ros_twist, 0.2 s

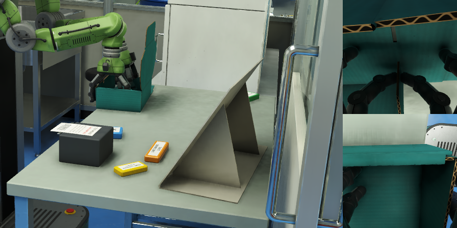R 368 -80 826, 1 -10 -100, -100 -9 0, 100, tips 16 -58 147, 18 58 147, -18 57 147, -18 -58 147. L 394 119 822, 33 -1 -94, 2 100 0, 103, tips 18 58 146, 18 -62 145, -18 -8 142, -18 8 143. Base. Camera 932 -1877 1342, -18 94 -29, 98 20 6

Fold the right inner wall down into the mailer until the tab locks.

right_twist: {linear: {x: 0.005, y: -0.067, z: 0.013}, angular: {x: 0.00, y: 0.00, z: 0.00}}
right_gripper: {position: 0.098}
right_thumb: {thumb_x: 0.000, thumb_y: 0.000, thumb_z: 0.000}
right_index: {index_x: 0.000, index_y: 0.000, index_z: 0.000}
right_middle: {middle_x: 0.000, middle_y: 0.000, middle_z: 0.000}
right_ring: {ring_x: 0.000, ring_y: -0.007, ring_z: 0.000}
left_twist: {linear: {x: -0.001, y: 0.002, z: 0.000}, angular: {x: 0.00, y: 0.00, z: 0.00}}
left_gripper: {position: 0.101}
left_thumb: {thumb_x: 0.000, thumb_y: 0.000, thumb_z: 0.000}
left_index: {index_x: 0.000, index_y: 0.000, index_z: 0.000}
left_middle: {middle_x: 0.000, middle_y: 0.000, middle_z: 0.000}
left_ring: {ring_x: 0.000, ring_y: 0.000, ring_z: 0.000}
cmd_vel: {linear: {x: 0.000, y: 0.000}, angular: {z: 0.00}}
